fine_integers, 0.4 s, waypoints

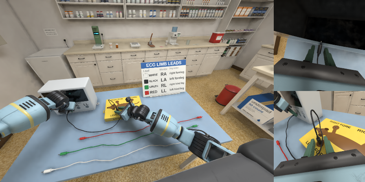R 595 11 61, 62 66 -43, 73 -68 1, 30. L 678 352 58, 42 26 -87, -5 -95 -30, 30. Base. Camera 161 -20 572, 75 -18 -63, -24 -97 0
59468,1123,6140,-21545,-9478,-13660,2965,67751,35157,5789,-27806,1641,-6003,3032,0,0,0

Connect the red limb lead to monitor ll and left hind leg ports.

54171,-8680,12006,-22626,-11725,-11885,2965,60473,31856,9899,-27703,-2057,-5917,3032,-17,-5,0
